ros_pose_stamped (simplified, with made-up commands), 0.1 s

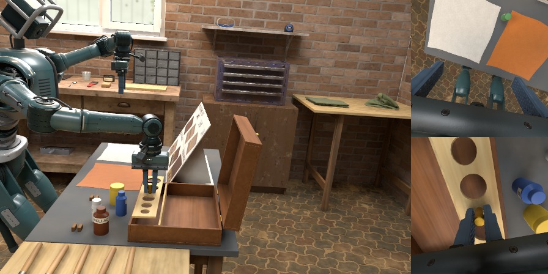R 535 -436 895, 2 -1 -100, -99 11 -2, 15. L 406 92 1121, 0 0 -100, 0 -100 0, 110. Base. Camera 521 -1559 1404, 15 95 -28, 99 -14 7
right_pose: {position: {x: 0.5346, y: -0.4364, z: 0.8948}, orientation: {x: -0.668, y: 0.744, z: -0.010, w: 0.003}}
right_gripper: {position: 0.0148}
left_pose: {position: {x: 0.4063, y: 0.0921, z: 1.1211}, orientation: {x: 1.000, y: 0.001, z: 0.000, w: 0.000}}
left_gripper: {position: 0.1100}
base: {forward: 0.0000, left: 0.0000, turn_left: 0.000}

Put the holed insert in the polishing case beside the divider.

right_pose: {position: {x: 0.5345, y: -0.4364, z: 0.8826}, orientation: {x: -0.668, y: 0.744, z: -0.011, w: 0.003}}
right_gripper: {position: 0.0002}
left_pose: {position: {x: 0.4063, y: 0.0922, z: 1.1213}, orientation: {x: 1.000, y: 0.001, z: 0.000, w: 0.000}}
